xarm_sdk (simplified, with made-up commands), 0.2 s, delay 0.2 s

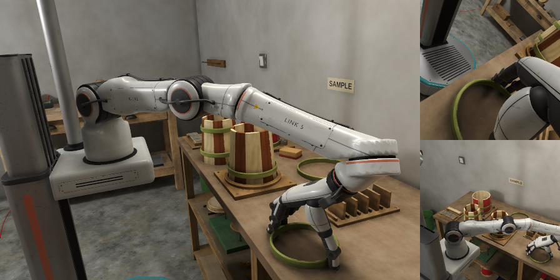R 485 -447 16, -1 3 -100, -34 94 3, 136, tips 21 -23 171, 30 156 174, 6 155 174, -17 152 171, -40 149 144. Base. Camera 126 -1004 494, 25 92 -30, 96 -29 -8
arm.set_servo_cartesian([485.3, -446.8, 15.6, 178.2, 0.0, -160.3])
arm.set_gripper_position(850)
arm.move_thumb(21.0, -22.8, 170.9)
arm.move_index(29.9, 155.6, 174.0)
arm.move_middle(5.8, 155.4, 173.5)
arm.move_ring(-17.4, 151.8, 171.4)
arm.move_little(-39.6, 149.5, 144.3)
base.move(0.0, 0.0, 0.0)

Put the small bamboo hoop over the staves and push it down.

arm.set_servo_cartesian([485.7, -447.2, 13.1, 178.5, -0.1, -160.4])
arm.move_thumb(21.1, -4.6, 175.9)
arm.move_index(30.0, 145.8, 176.0)
arm.move_middle(5.8, 151.8, 174.3)
arm.move_ring(-17.5, 149.6, 172.5)
arm.move_little(-39.6, 148.7, 144.9)
